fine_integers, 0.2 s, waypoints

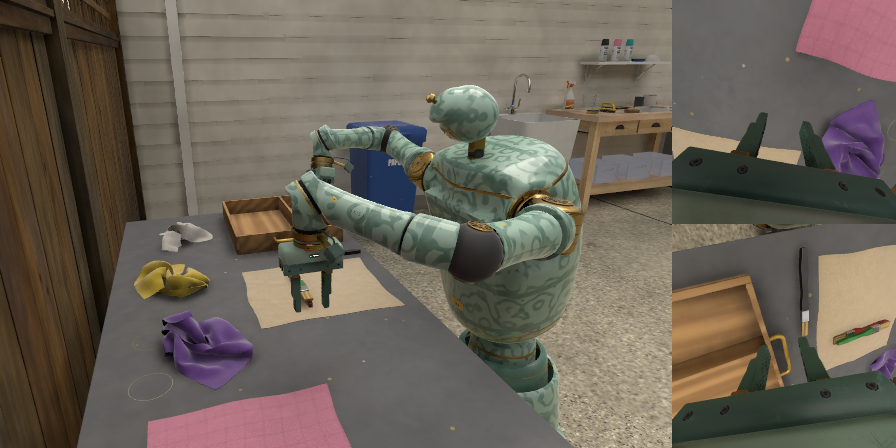R 425 -383 126, 18 28 -94, -4 96 28, 39. L 609 174 122, 0 -1 -100, 100 -1 0, 44. Base. Camera 823 948 563, -30 -89 -33, -95 32 0
42500,-38270,12573,-257,29203,4259,3859,60887,17355,12157,22242,22087,-8,4429,0,0,0

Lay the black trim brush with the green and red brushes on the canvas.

42534,-36265,11394,318,29346,5409,3859,60919,17366,12174,22244,22087,4,4429,3,16,1
